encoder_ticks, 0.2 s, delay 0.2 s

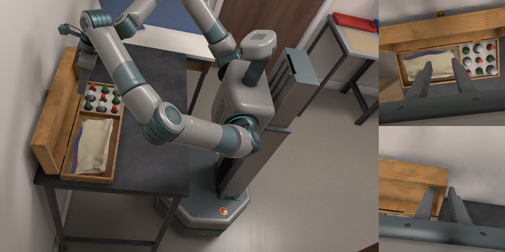R joints 134 21 -125 101 -101 56 -97, 753 -101 174, 72 0 -70, 0 -100 1, 29. L joints 122 23 -91 71 -73 103 -130, 678 145 262, 17 0 -99, 0 -100 0, 45. Torso joints 463. Base. Camera 510 915 1054, -19 -62 -76, -97 2 23
3567,2291,630,3197,903,2684,946,29,3437,2306,1009,2858,1220,3225,574,45,463,0,0,2048

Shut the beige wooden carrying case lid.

3563,2292,630,3193,902,2681,945,29,3437,2306,1009,2858,1220,3225,574,45,463,0,0,2048
